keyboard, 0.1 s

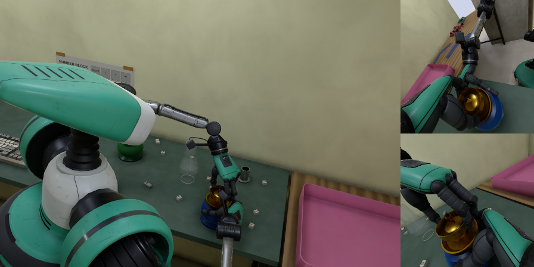R 155 804 915, -46 51 73, 85 -1 53, 96, tips 17 -20 118, 22 99 127, 5 102 127, -12 101 123, -28 99 105. L 151 744 916, 1 100 2, -54 -1 84, 59, tips 18 -8 124, 22 -84 125, 5 -82 125, -10 -43 56, -22 -42 51. Base. Camera 868, 5 49 87, 99 -11 0

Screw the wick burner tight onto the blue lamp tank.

R> x6 ring 1 -1 1 L> s1 e4 x15 thumb -2 1 0
